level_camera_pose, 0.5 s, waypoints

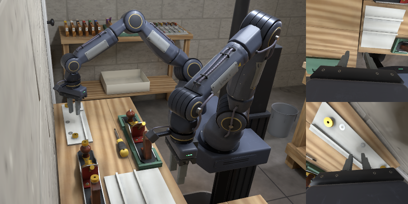R -306 691 1181, 0 100 0, -92 0 39, 26. L 101 582 676, -1 100 0, -30 0 95, 47. Base. Camera 1612, 3 47 88, 100 -6 0
R424673545500600500408500539026 L525645419499600500470500595047 B500500500

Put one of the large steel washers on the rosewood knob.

R417674543500600500457500590026
